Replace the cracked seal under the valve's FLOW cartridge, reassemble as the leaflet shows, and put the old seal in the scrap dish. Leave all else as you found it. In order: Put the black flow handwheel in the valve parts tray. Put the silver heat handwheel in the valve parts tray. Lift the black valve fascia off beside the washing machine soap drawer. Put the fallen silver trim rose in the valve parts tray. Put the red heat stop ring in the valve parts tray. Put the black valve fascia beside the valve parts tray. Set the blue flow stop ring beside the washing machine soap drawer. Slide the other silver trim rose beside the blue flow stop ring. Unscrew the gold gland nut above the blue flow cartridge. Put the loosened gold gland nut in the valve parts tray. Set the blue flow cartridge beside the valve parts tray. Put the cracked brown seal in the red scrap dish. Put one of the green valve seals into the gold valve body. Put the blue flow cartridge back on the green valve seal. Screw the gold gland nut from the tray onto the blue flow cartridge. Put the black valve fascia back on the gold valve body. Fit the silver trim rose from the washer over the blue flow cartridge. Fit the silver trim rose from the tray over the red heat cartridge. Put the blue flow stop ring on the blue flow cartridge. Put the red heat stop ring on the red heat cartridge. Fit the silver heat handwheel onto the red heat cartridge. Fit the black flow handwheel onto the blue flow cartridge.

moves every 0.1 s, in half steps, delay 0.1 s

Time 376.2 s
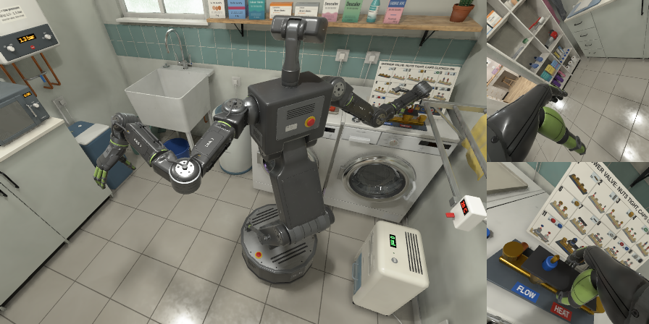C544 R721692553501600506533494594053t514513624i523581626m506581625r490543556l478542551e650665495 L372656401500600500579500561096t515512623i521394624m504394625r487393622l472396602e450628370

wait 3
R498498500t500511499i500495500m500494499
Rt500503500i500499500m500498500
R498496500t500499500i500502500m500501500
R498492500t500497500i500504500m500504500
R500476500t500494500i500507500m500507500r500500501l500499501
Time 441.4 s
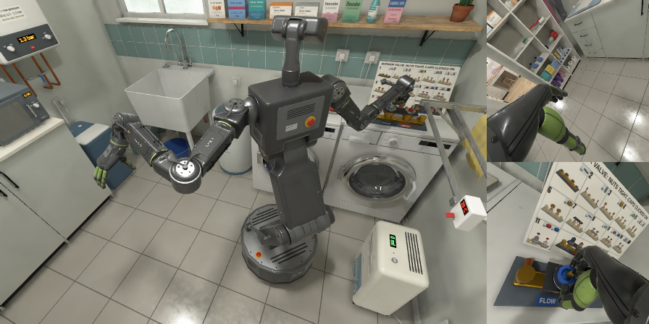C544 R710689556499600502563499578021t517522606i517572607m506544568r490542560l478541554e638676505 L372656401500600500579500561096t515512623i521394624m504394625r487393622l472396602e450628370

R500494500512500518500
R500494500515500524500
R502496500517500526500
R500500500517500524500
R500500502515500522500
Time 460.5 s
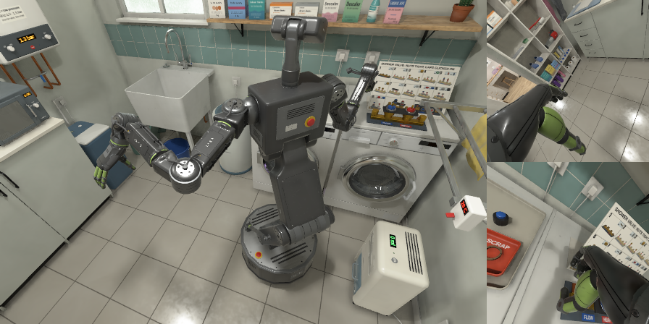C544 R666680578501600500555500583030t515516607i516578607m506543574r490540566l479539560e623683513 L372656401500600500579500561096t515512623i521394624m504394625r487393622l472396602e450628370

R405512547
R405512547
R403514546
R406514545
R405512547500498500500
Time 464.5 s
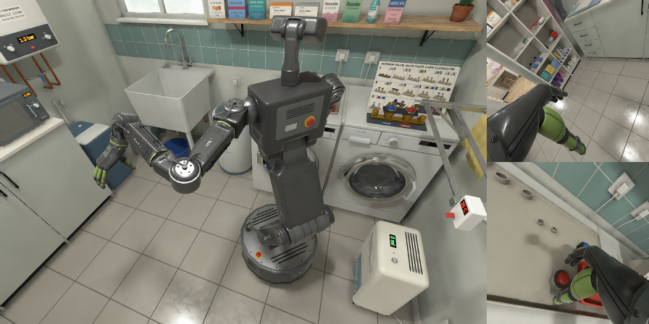C544 R604704609500600499555501584067t515504626i524586626m506588625r490540566l479539560e591690521 L371656401500600500579500561096t515512623i521394624m504394625r487393622l472396602e450628370

R502516500t500497500m500498500
Rt500503500i500496500m500495499r500500498l500500498
Ri500499500m500499500r499500500l500500499
Rt500502499
Rt500508500i500494500m500495501r500500501l500500501
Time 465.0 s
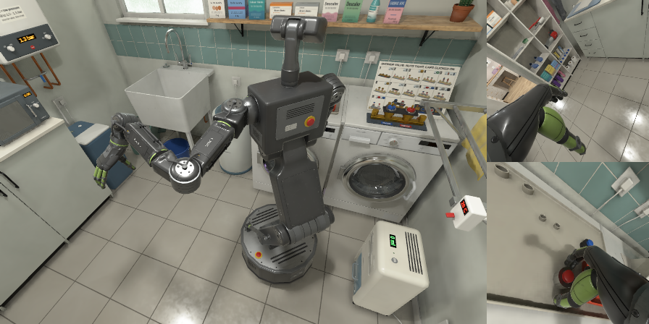C544 R605708609501600499555500584061t515507625i524583625m506583625r490540566l479539559e591691519 L371656401500600500579500561096t515512623i521394624m504394625r487393622l472396602e450628370

Rt500511500i500488500m500488500
R502502502t500512500i500488500m500488500
R502504502t500511500i500488500m500487500
Rt500510500i500488500m500488500
Rt500504499i499497499m500498499
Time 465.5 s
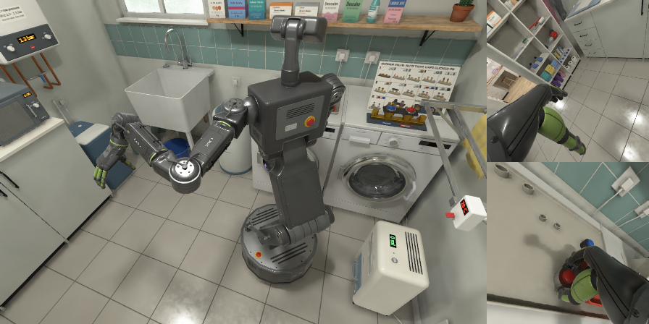C544 R605708609501600499555500584035t515518625i524568626m506568627r490540566l479539560e591691519 L371656401500600500579500561096t515512623i521394624m504394625r487393622l472396602e450628370

Rt501517496i498494497m500495496r500500497l500500498
Rt503530491i498489496m500490494
Rt503534489i498485495m500486494r500500497l501500497
R502496500t503531490i498484495r500500497
R502484500t503533489i498481494m499482493r500500497l501501498
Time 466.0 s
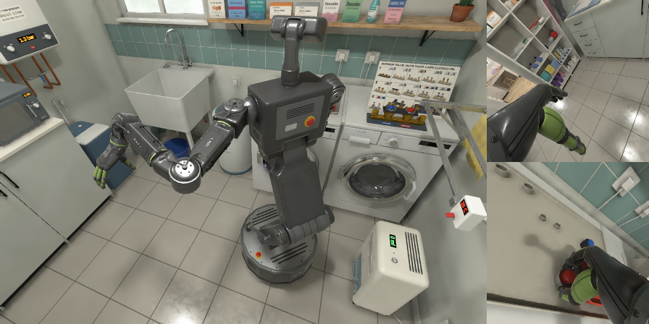C544 R604709609500600499555500584033t516521624i524569625m507569625r490540563l479539557e591691519 L371656401500600500579500561096t515512623i521394624m504394625r487393622l472396602e450628370

R504466500r500500497l500500498
R515446496i497482495r500500497l500500498
R530436488
R555436477m500483494r500501497l500501498
R579444466500502500500
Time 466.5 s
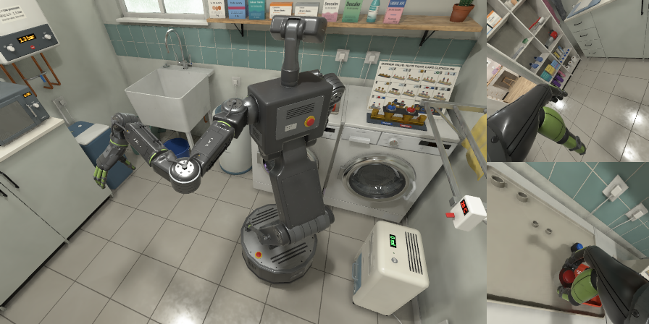C544 R609696607501600500555500584033t516521624i524569625m506568625r490540559l479540554e593689522 L371656401500600500579500561096t515512623i521394624m504394625r487393622l472396602e450628370

R592458459500504500500
R594468457r499501499l500501498
R594474457498504500500
R596472458
R596472458500504500500r500502499
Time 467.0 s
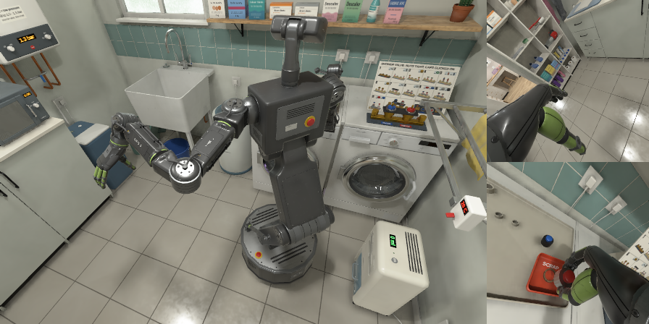C544 R633686595501600499557500582033t516521624i524569625m507569625r490542557l478541551e605687520 L372656401500600500579500561096t515512623i521394624m504394625r487393622l472396602e450628370

R596472456500504500500
R596474458
R596474458498504500500
R594472457
R594472457500504500500
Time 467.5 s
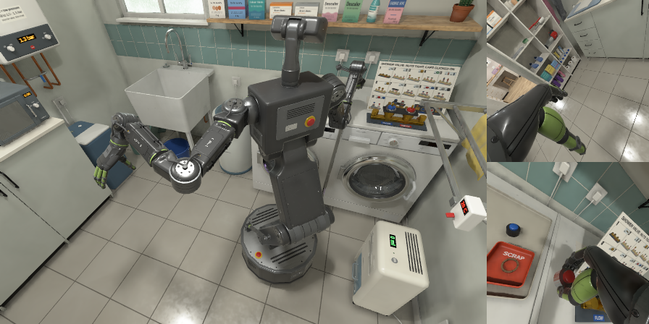C544 R660678583500600499560500580033t516521624i524569625m507569625r490543556l478541551e619684518 L372656401500600500579500561096t515512623i521394624m504394625r487393622l472396602e450628370

R596472456500504500500
R594472457498504498500
R594472457498504498500
R594474457500504500500
R594478457500504500500
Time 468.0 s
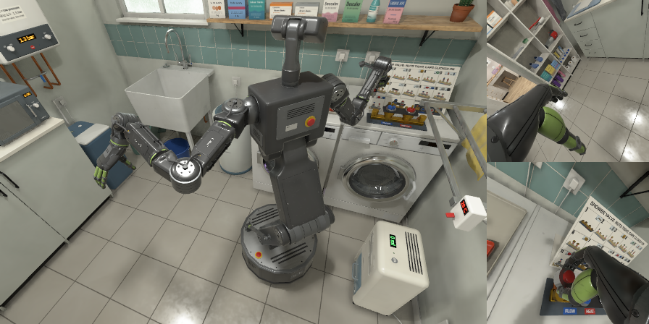C544 R686670571500600499562501578033t516521624i524569625m507569625r490543556l478541551e632676516 L372656401500600500579500561096t515512623i521394624m504394625r487393622l472396602e450628370

R594482455
R596488456498504498500
R596494456
R597496454500504498500
R594500455500504498500
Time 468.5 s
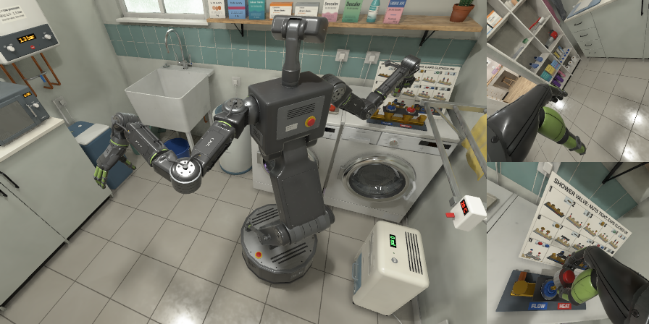C544 R713667558499600500564501577033t516521624i524568625m507569625r490543556l478541551e644665513 L372656401500600500579500561096t515512623i521394624m504394625r487393622l472396602e450628370

R594504457498504498500
R584510460498504498500
R552520474
R524526489
R506516497
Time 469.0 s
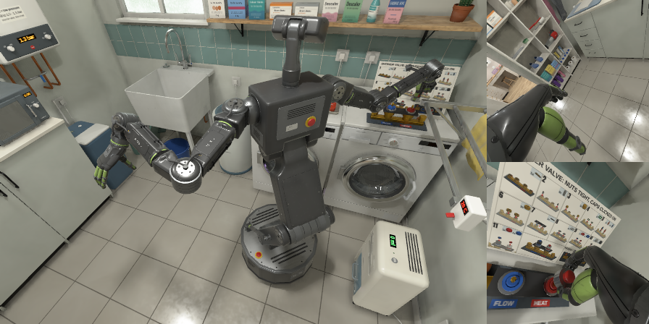C544 R733670549499600500566501575033t516521624i524568625m507569625r490543556l478541551e653652510 L372656401500600500579500561096t515512623i521394624m504394625r487393622l472396602e450628370

R500502500498502498500
hold
hold
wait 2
R494498501
R494496501
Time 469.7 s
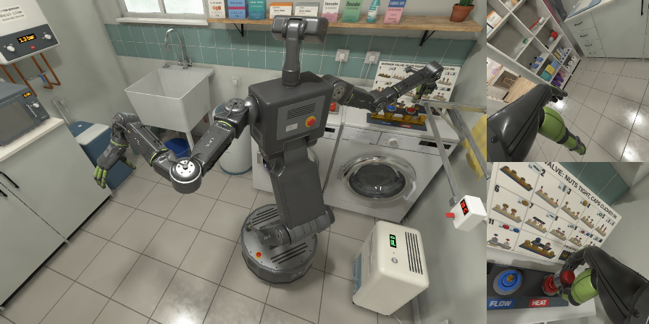C544 R734671549500600499567500575033t516521624i524568625m507569625r490543556l478541551e653653510 L372656401500600500579500561096t515512623i521394624m504394625r487393622l472396602e450628370

R496496501
hold
hold
R496504498
R495512495
R494516497
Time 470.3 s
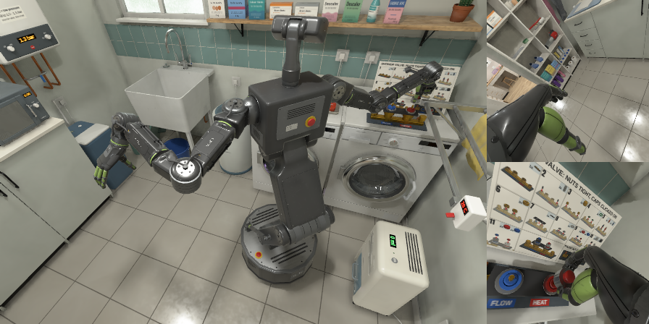C544 R733672548500600499567500575033t516521624i524568625m507569625r490543556l478541551e653654510 L372656401500600500579500561096t515512623i521394624m504394625r487393622l472396602e450628370

R498512500
R498506502
hold
hold
hold
